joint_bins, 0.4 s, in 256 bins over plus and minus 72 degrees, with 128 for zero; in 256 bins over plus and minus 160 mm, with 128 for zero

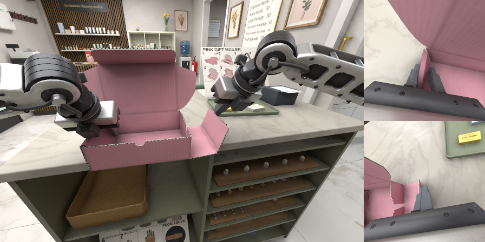R joints 108 58 -83 113 -94 77 -125, 493 -201 953, 57 21 -80, 10 -98 -18, 0. L joints 105 39 -86 112 -108 86 -109, 504 123 914, 59 -2 -80, -3 -100 0, 26. Torso joints 219. Base. Head -12 27. Camera 129 -19 1122, 87 -18 -45, -20 -98 0

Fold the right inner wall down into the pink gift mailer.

125 118 126 118 135 135 130 0 128 128 128 128 128 128 128 58 128 128 128 128 128 128
